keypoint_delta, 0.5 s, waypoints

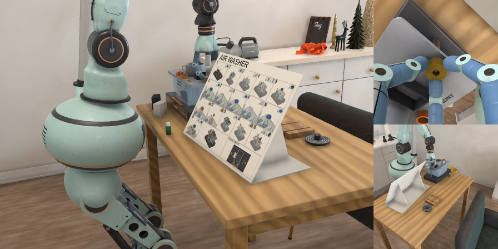R 62 330 1441, 0 100 0, -85 0 -52, 22, tips 0 -18 147, 17 10 147, -17 10 146. Base. Camera 496, -1 34 94, 100 4 0

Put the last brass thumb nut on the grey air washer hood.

R499497500495500524506500478t500493499i506503500m495503500
